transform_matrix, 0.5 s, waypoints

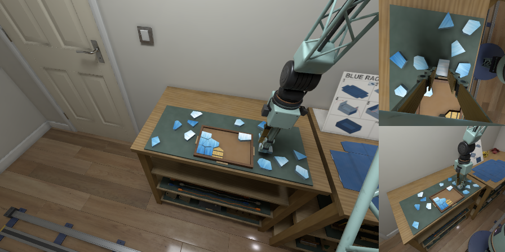R 586 22 63, 0 0 -100, -100 0 0, 41. Camera 57 230 674, 66 17 -73, 25 -97 0
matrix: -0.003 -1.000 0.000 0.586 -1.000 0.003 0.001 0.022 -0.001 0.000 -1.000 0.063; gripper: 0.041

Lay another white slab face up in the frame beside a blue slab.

matrix: -0.511 -0.860 0.002 0.596 -0.860 0.511 -0.003 0.062 0.002 -0.003 -1.000 0.088; gripper: 0.036
